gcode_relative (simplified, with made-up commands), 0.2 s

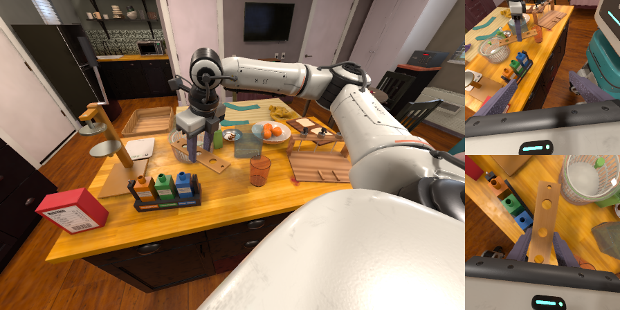R 491 -241 213, 26 4 -96, 17 -99 0, 51. L 368 136 340, 2 -75 -66, -100 0 -3, 128. Base. Head -42 40. Camera 133 -57 530, 57 -52 -64, -67 -74 0

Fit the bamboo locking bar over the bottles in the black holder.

T1 G91 G1 X16.7 Y30.1 Z-0.2 A0.2 B0.1 C7.9 S45.0
